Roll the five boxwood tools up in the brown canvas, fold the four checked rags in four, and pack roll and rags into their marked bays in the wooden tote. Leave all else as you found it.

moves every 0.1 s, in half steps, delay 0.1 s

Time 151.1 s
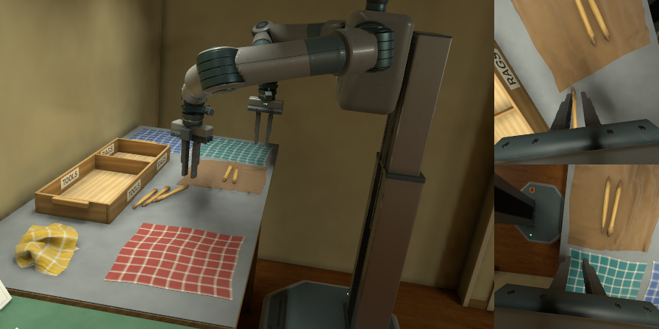C520 R528630675500600500401500514029e525534754 L466641598500600500590500457022e491541523

L462548453
L482556475e503528506
L493554490
L497538497500502503500
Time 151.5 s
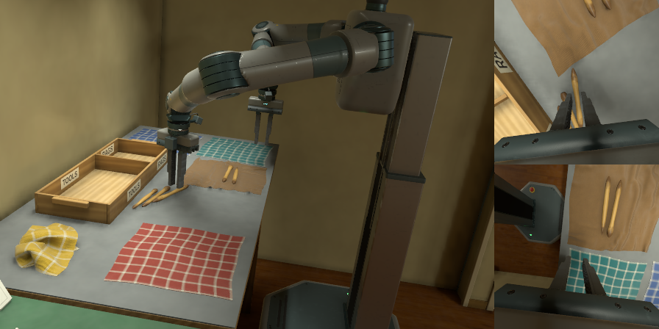C520 R528630674500600500401500514029e525534754 L458647588501600500587499451022e493544519

hold
hold
hold
hold
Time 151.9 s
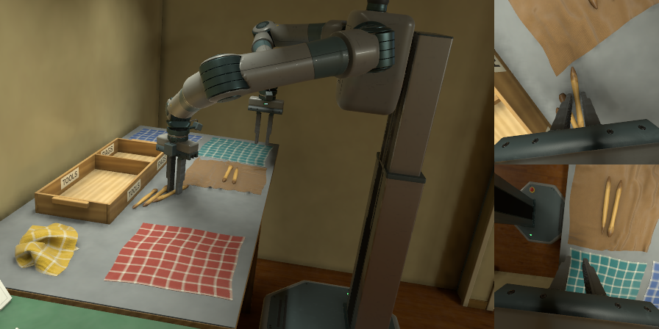C520 R528630675500600500401500514029e525534754 L458651588499600500587501450022e493546520

hold
L503500500500500500478
hold
hold
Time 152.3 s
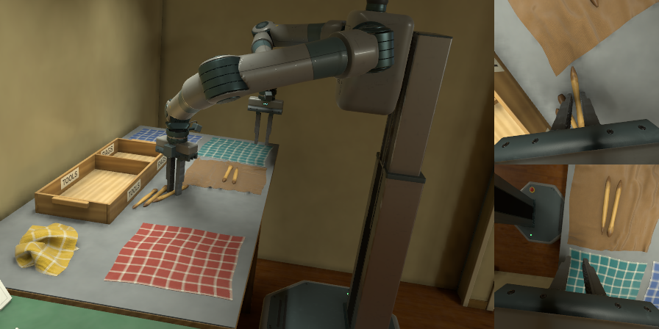C520 R528630675500600500401500514029e525534754 L458652588500600500587500450014e493546520

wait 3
L506480500
L507460501
L514436508
L523426519500496500500
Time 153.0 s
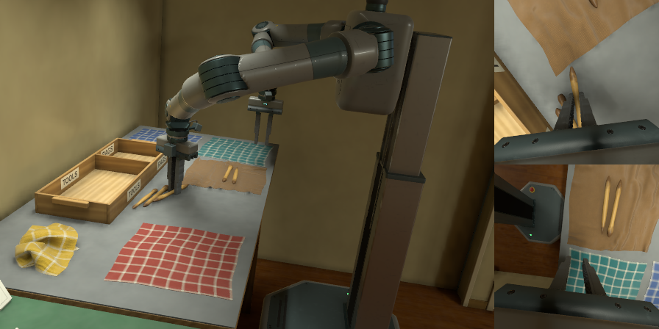C520 R528630675500600500401500514029e525534754 L458650588500600500587500450013e493545520

L545436546500490500500
L564456572500484500500e482488536
L580478593500480500500e476500557
L587490605500478500500
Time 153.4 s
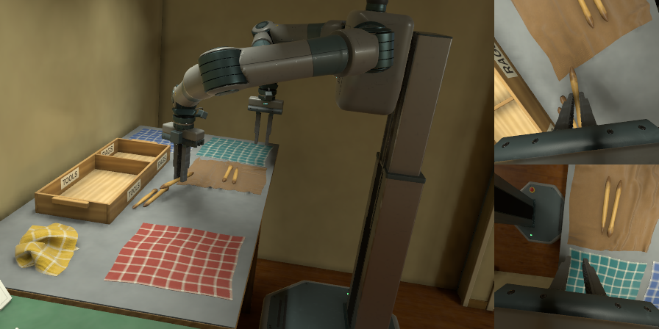C520 R528630674500600500401500514029e525534754 L463641593500600500589500454013e492541520

L589496610500478500500
L592498609500478500500
L590498611500478500500
L592500609501478499500
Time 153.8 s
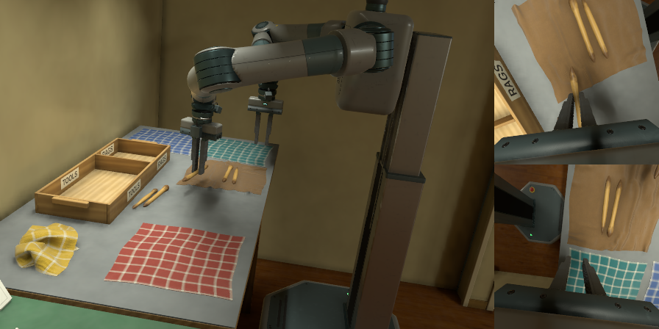C520 R528630675500600500401500514029e525534754 L474640607499600500593500463013e488542530

L592500612501478499500
L590500611501478499500e487530606
L590502611501478499500e491530611
L587506605500478500500
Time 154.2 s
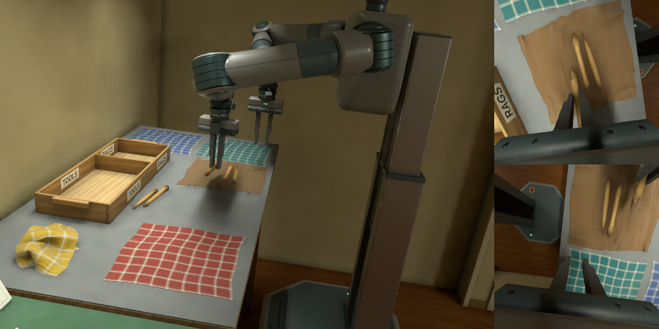C520 R528630675500600500401500514029e525534754 L487640624500600500596500474013e485547545

L573518586500482500500
L552532561
L532540533
L516542515
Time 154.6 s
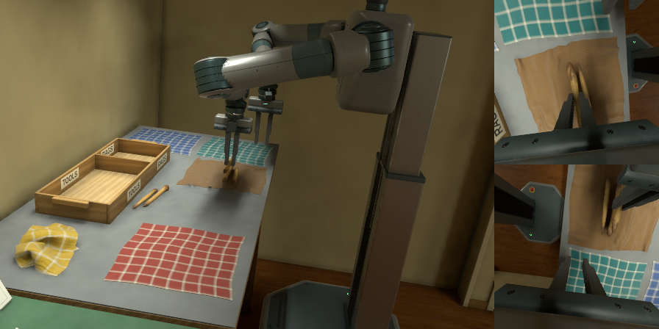C520 R528630675500600500401500514029e525534754 L501642640500600500599500485013e485552560

L507530504503498500500
hold
hold
hold
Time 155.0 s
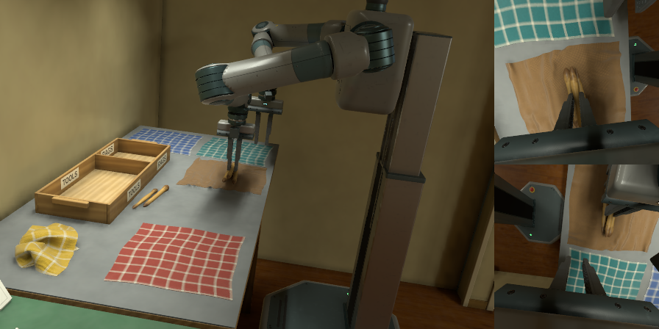C520 R528630675500600500401500514029e525534754 L502648642500600500599500486013e486557562

L501500499499500501500
hold
hold
L501498499500500500510
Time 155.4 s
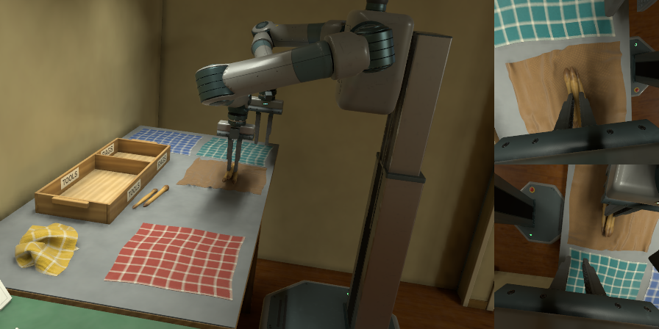C520 R528630675500600500401500514029e525534754 L502648642500600500599500486013e487557562

L501498499500500500506
hold
hold
hold
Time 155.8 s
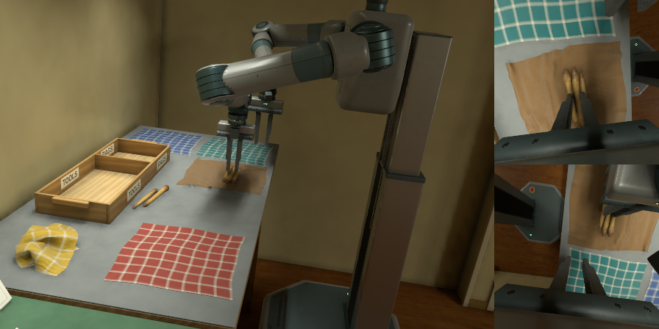C520 R528630675500600500401500514029e525534754 L502648642500600500599500486019e487557562

hold
hold
L503470497
L498444493500500500503
L478430471
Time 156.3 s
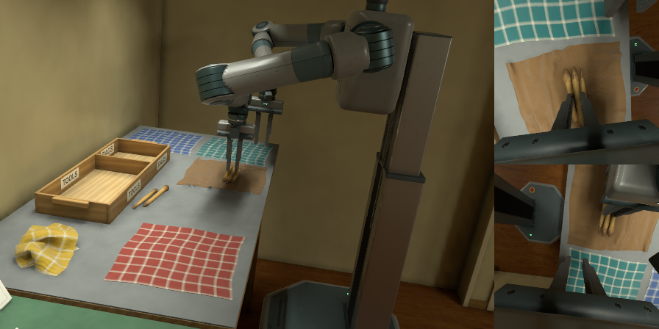C520 R528630675500600500401500514029e525534754 L502647642500600500599500486019e486557562

L456436445501502501504
L436458420501504501500e492448415
L421476406500506503503e499458402
L415492397e505464402
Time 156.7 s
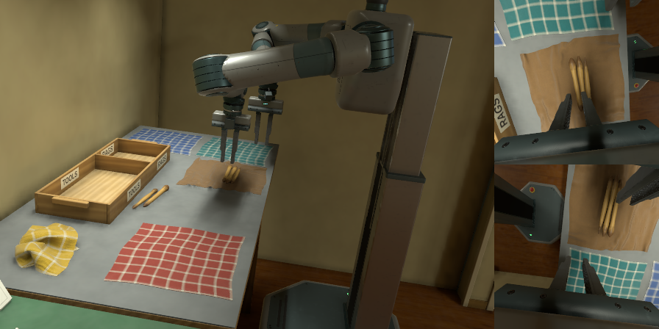C520 R528630675500600500401500514029e525534754 L497638637499600500599501485024e485550555

L413498395500506503503
L413500395
L411502393500506503503
L411502393500506503500
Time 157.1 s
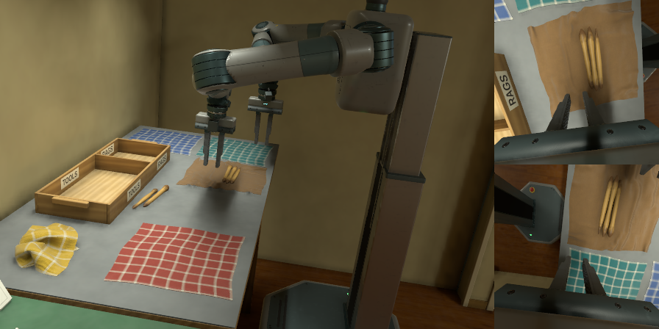C520 R528630675500600500401500514029e525534754 L482638619498600500598502482033e486545540

L411502393499506504500
L411502393
L413502395499504504505
L413502395500506503500e523484439
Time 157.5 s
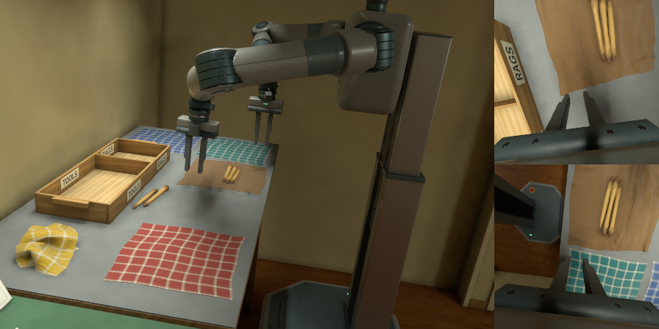C520 R528630675500600500401500514029e525534754 L469638604497600500598503479039e489542527

L413502395500506503503e523482441
L411502393502506504500
L413504395
L416512403499506504500
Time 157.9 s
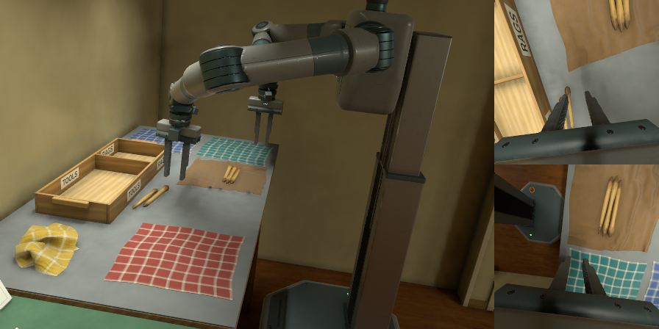C520 R528630675500600500401500514029e525534754 L455639588496600501597504476041e493540517

L424524414499504504500
L443542438
L462554461500502503503
L478560482
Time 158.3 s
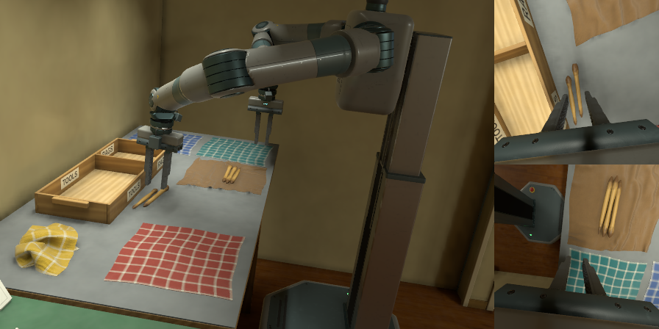C520 R528630674500600500401500514029e525534754 L444643575495600501597506475042e495541513

L489554495
L496538499
hold
hold
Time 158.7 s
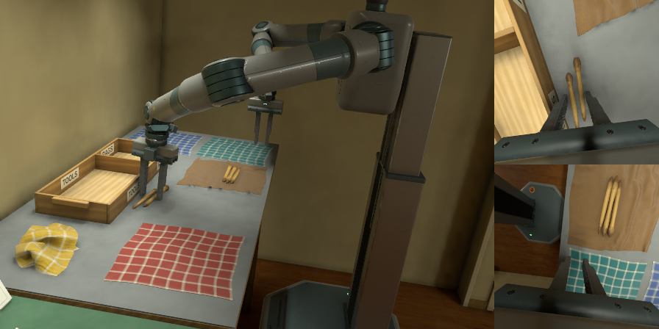C520 R528630675500600500401500514029e525534754 L442651574494600501596506474044e495546514

hold
hold
hold
L501502501500500500497
hold
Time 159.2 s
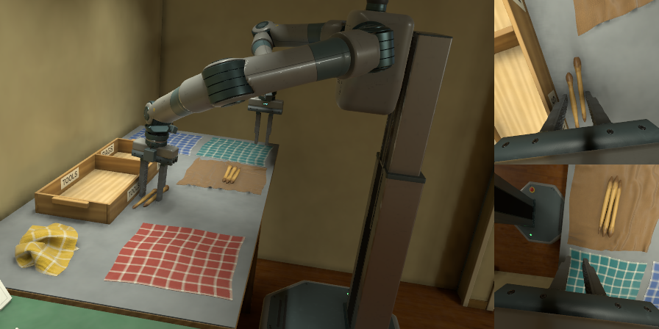C520 R528630675500600500401500514029e525534754 L442651574494600501596506474044e495546515

L501502501499500501497
hold
L500502500500500503497
hold
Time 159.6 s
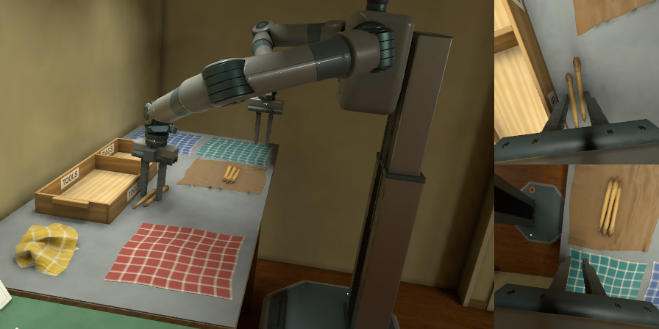C520 R528630674500600500401500514029e525534754 L442651574495600501596505474039e495546515

L499502501501500501497
hold
L499502501500500503497
hold
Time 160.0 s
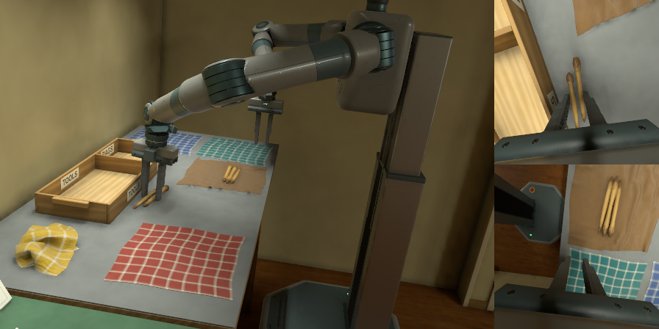C520 R528630674500600500401500514029e525534754 L442651574495600501596505474035e495547515

L499500501500500503497
hold
L499502501501500501497
hold
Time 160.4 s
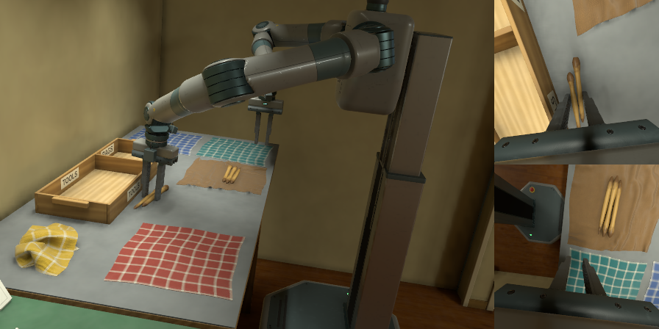C520 R528630675500600500401500514029e525534754 L442651574495600501596505474030e495547515

L501502501500500503497
hold
L501500501499498501497
hold
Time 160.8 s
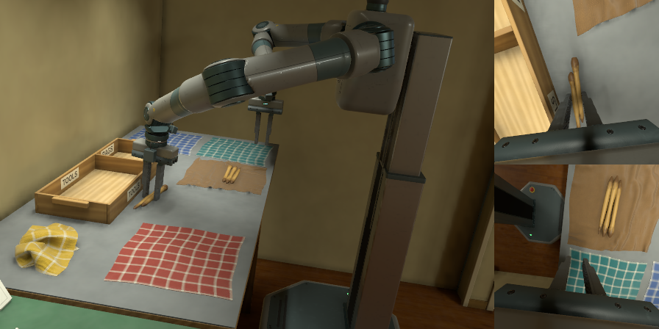C520 R528630674500600500401500514029e525534754 L442651574494600501596506474026e495547515

L501502501500500500497
Le496498507
hold
hold
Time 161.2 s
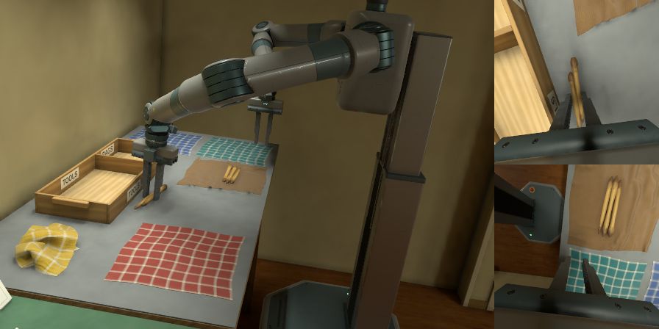C520 R528630675500600500401500514029e525534754 L442652574495600501596505474024e495546515

hold
L499500501500498503497
hold
hold
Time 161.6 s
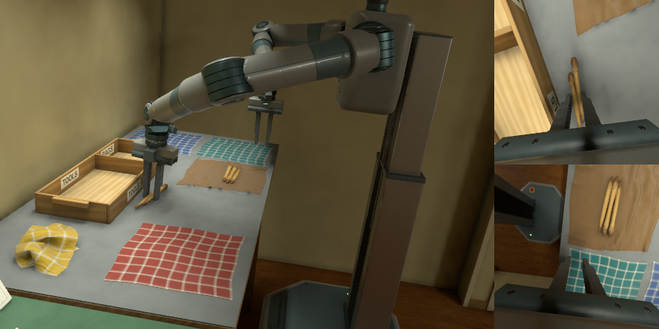C520 R528630675500600500401500514029e525534754 L442652574495600501596505474023e495546515

hold
hold
hold
hold
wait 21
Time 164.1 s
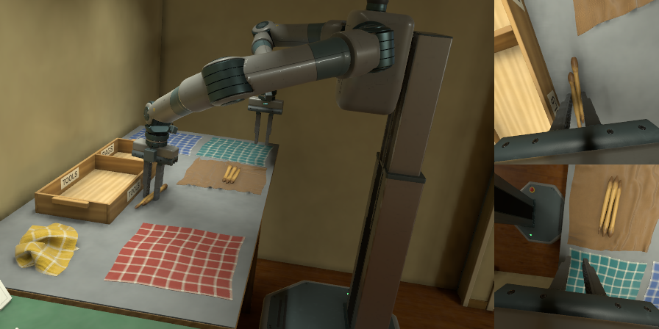C520 R528630674500600500401500514029e525534754 L442652574494600501596505474023e495546515

hold
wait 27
L501488501
L504474501
L510458501
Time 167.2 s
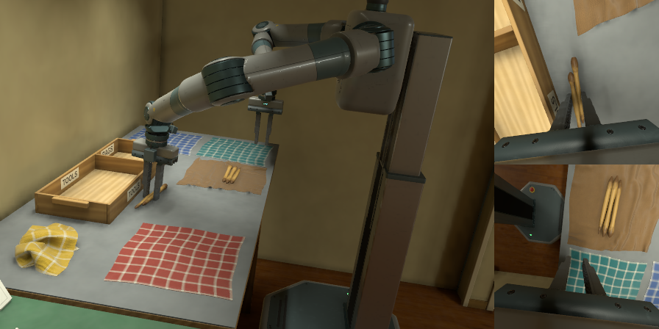C520 R528630675500600500401500514029e525534754 L442651574494600501596506474022e495546515

L517446502
L530444515500500500500
L542450529
L555462550500498497500
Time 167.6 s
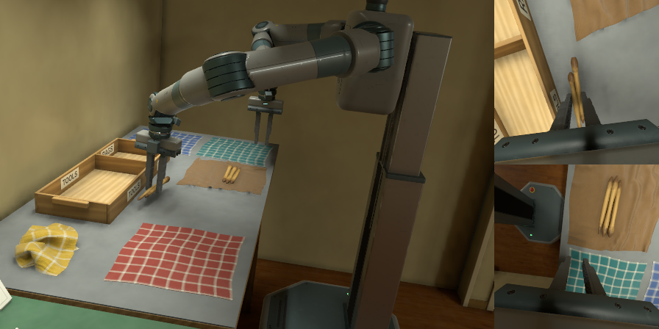C520 R528630674500600500401500514029e525534754 L444644575493600501596507474022e496542512

L565476565500496497500e485490524
L573488577
L577492582500496497500
L577494584500496497500
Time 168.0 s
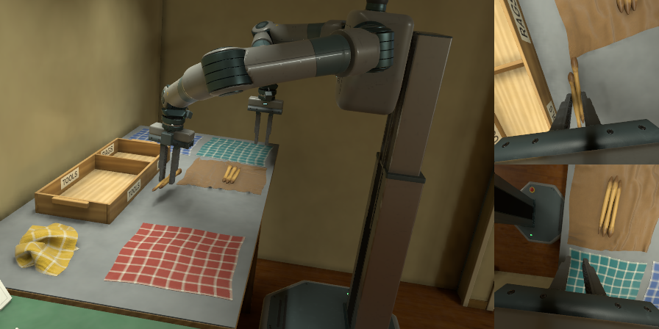C520 R528630675500600500401500514029e525534754 L454641584494600500597506476022e494540514

L577494584500494497500
L576496583500494497500
L577496584
L578498583500496497500
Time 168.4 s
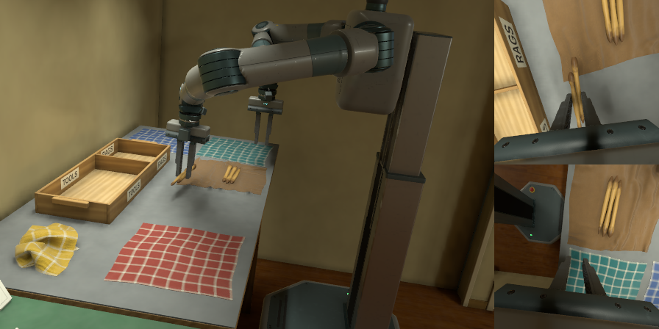C520 R528630675500600500401500514029e525534754 L463640595495600500598505478022e492541520

L578496583500496497500e479512563
L577496582500496497500
L577496582500496497500
L577496584500496497500
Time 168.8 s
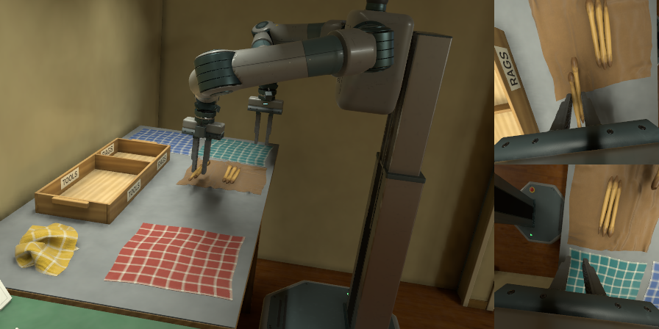C520 R528630675500600500401500514029e525534754 L475640608497600500598503481022e489544529

L577496584500494497500
L577496584
L578496583501494496500
L577498582e491522582
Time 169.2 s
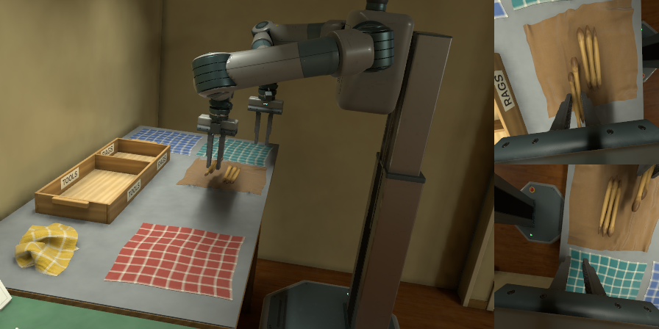C520 R528630675500600500401500514029e525534754 L487639622498600500599502483022e486547540

L576500580500496497500e492520584
L565508571501496499500e496522576
L554518557501496499497
L536530537
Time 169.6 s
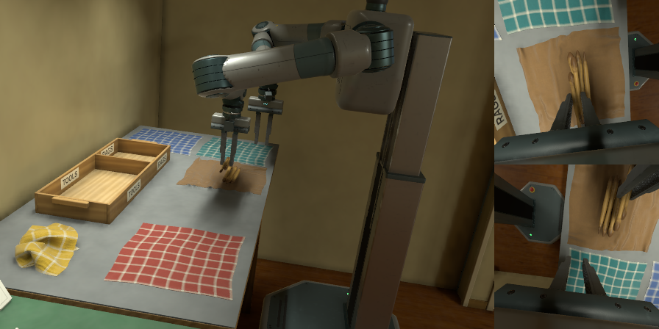C520 R528630675500600500401500514029e525534754 L498640634499600500599501486021e485550552

L522538521
L512540508500500500500
L504536501
L503524500
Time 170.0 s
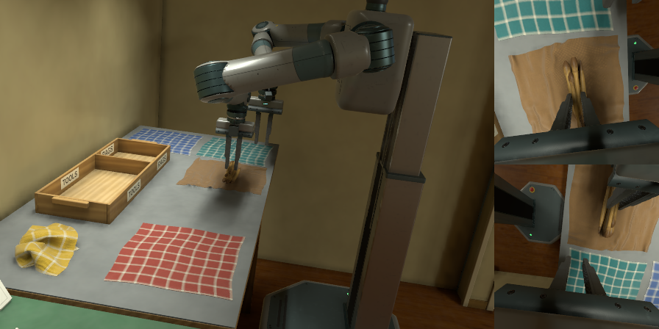C520 R528630675500600500401500514029e525534754 L501646638500600500599500487021e486554558

L501512499
hold
hold
hold
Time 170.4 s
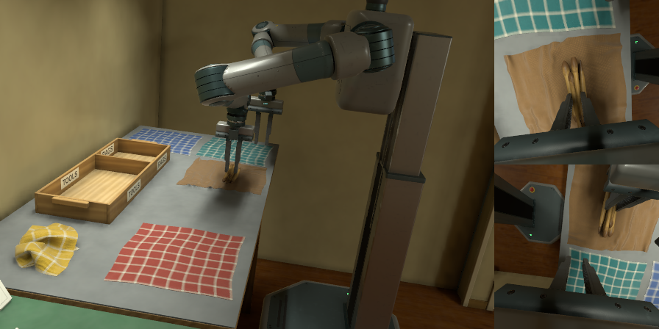C520 R528630675500600500401500514029e525534754 L501648638500600500599500486021e486556558

hold
L501498499500500500510
hold
hold
hold
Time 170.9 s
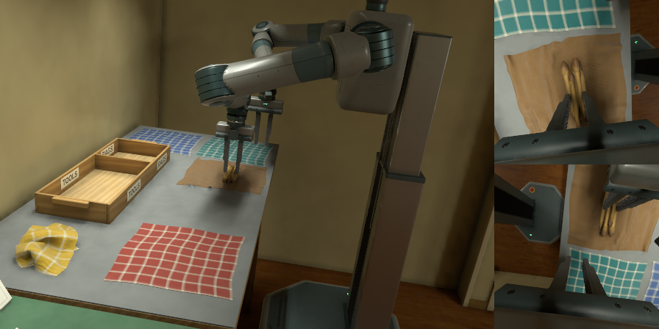C520 R528630675500600500401500514029e525534754 L501648638500600500599500486031e486556558

hold
hold
R505508489 L504470496
R509518479 L508446488
R511528471 L527438460
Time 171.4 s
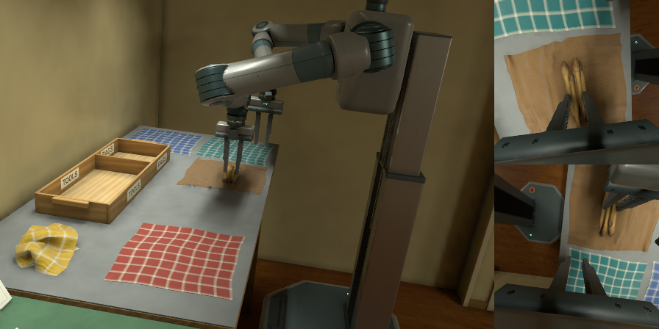C520 R528630675500600500401500514029e525534754 L502648638500600500599500486031e486556558

R511530469 L548452429
R508530469 L568472402
R508532469 L575488389e512496409
R508536469 L582504385
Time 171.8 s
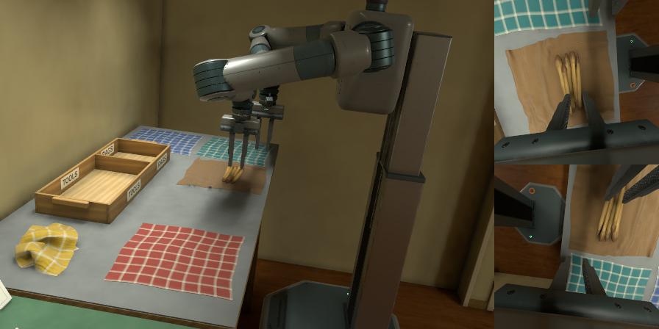C520 R529634671500600500401500514029e522539750 L505640632500600500599500486031e486552551

R509542467 L581518389
R511546469 L575530401
R511544471 L566536416
R508534480 L545528444
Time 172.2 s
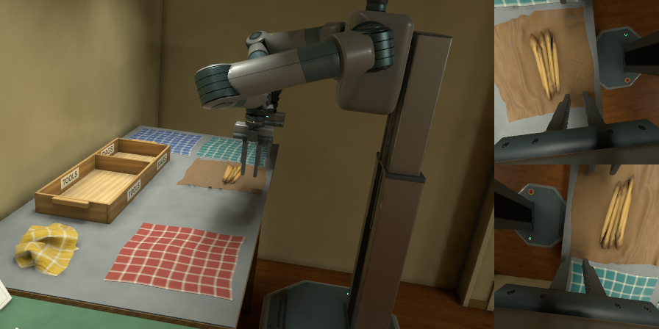C520 R530641666500600500401500514029e520545745 L518642614499600500599501486031e489554537

L528516468
hold
hold
L501500499
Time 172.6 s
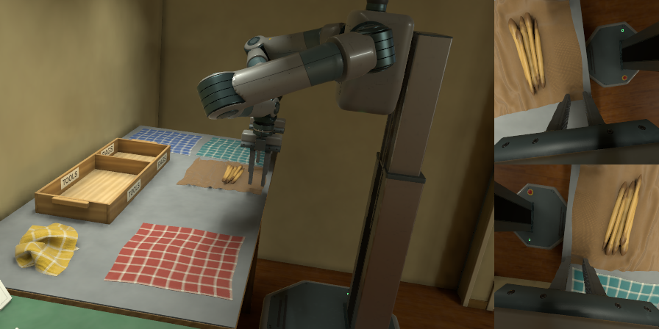C520 R531645663500600500401500514029e519549742 L524645607500600500599500486031e492558531

hold
hold
hold
R503506500 L501506499
R501514501 L501514499
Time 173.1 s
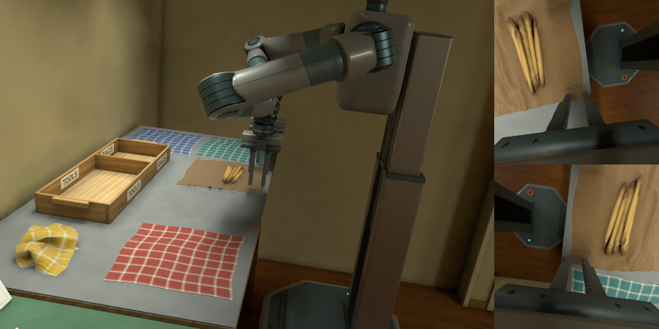C520 R531645663500600500401500514029e519549742 L524645606500600500599500486031e492558531

R501524501 L501524496
R500528500 L501528496
R501528501 L500530494
R500526500 L501526496
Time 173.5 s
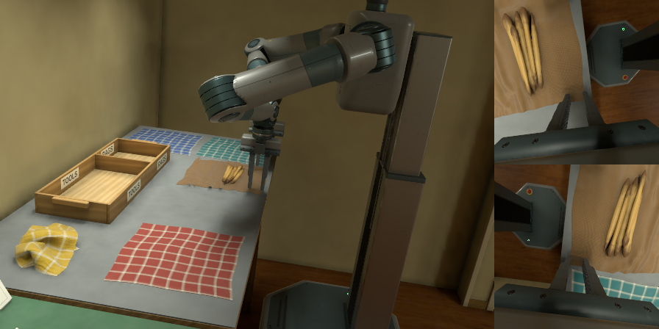C520 R531649664500600500401500514029e520551742 L524649606500600500599500486031e493559531

R500518500 L501518496
hold
L501502499500500500497
L501500499500500500496
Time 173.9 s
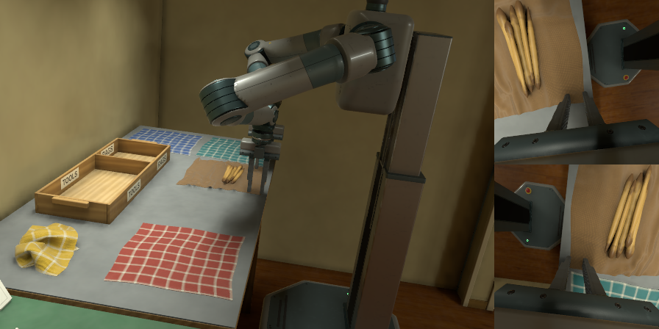C520 R531652664500600500401500514029e520553742 L523652606500600500599500486031e494561530

hold
L501500499500500500503
hold
hold
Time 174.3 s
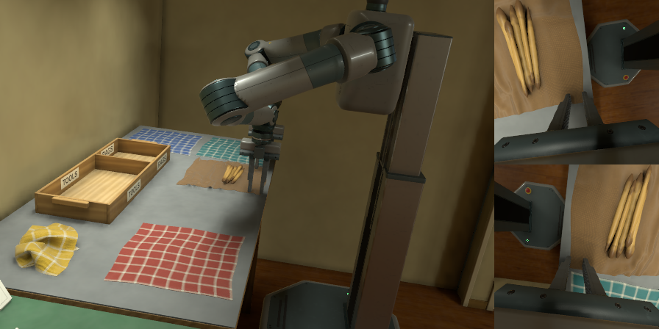C520 R531652664500600500401500514029e520553742 L523652605500600500599500486030e494561530

hold
R500500500500498500497 L500500500500500500496
R499500501500498500492 L499500501500500500491
R496500502 L496500502
R496500502500500500497 L496500502500500500497
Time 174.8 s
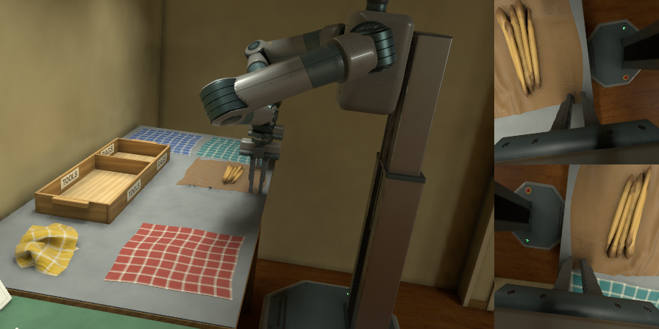C520 R530652664500600500401500514021e520553742 L523652605500600500599500486021e494561530

R496500502 L496500502
R496500502500500500497 L496500502500500500497
R494500500 L496500502
R494500500501500501496 L494500500501500501496
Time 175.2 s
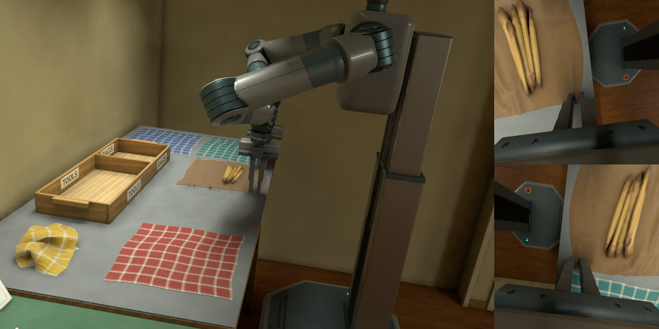C520 R530652664500600500401500514015e520553742 L522652606500600500599500486015e494561530

R494500500 L494500500
R494500500500500500497 L494500500500500500497
R494500500 L494500500500500500500
R494500500499500501497 L496500502500500500497
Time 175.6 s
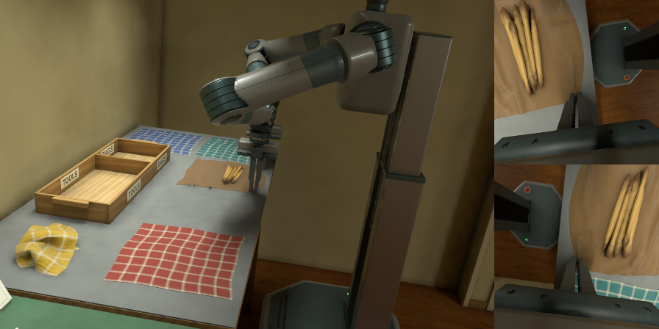C520 R529652664500600500401500514007e520553742 L522652606500600500599500486006e494560530

R496500502 L496500502
R496500502 L496500502
R496500502 L494500500
R494500500
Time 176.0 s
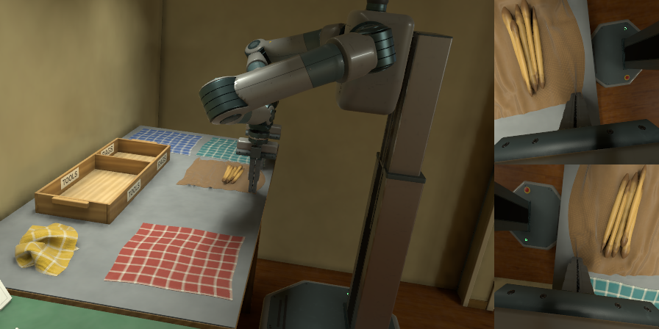C520 R528652664500600500401500513002e520552742 L521652606500600500599500486002e493560530

L497500500
R497500500
hold
hold
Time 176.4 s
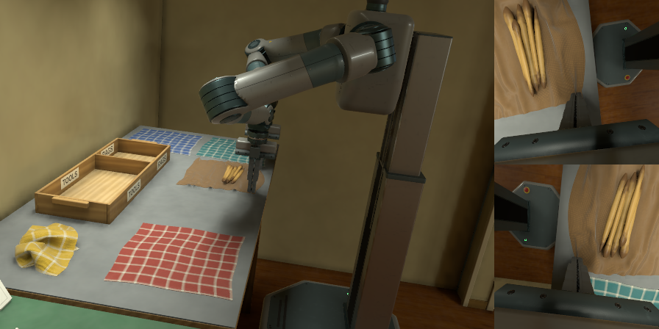C520 R527652664500600500401500513002e520552742 L520652606500600500599500486002e493560529

R499490501 L497490500
R496480502 L494480500
R493470502e492470500 L489468500
R493462502e490464502 L486458500
R487460502500500497500e492462503 L482456502500500497500
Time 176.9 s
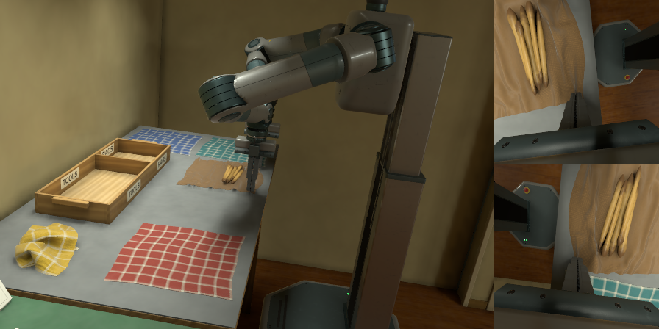C520 R526650664500600500401500514002e520550743 L519650606500600500599500486002e493558529

R484460502500500492500e493462504 L476456502498500493500
R477462503500500489500e493458504 L472458504498500490500
R473466505500500486500 L466462504498500487500
R468472505497500483500 L462466505497500483500
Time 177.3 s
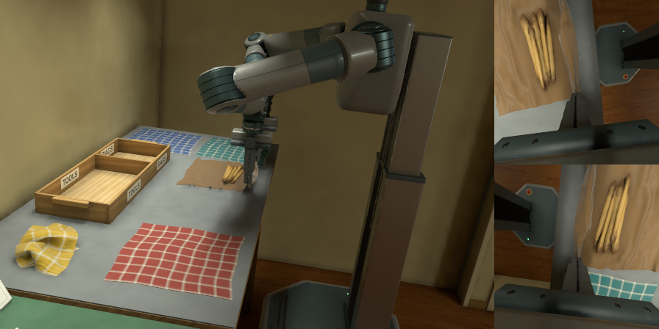C520 R525645665502600500401502513002e518545743 L516644606502600500599498486002e491553529

R465476505497500480500 L459472505497500480500
R459482505497500477500 L456476505497500477500
R458486504497500475500 L455482507497500475500
R456490505496500472500 L452488507496500472500e490482516
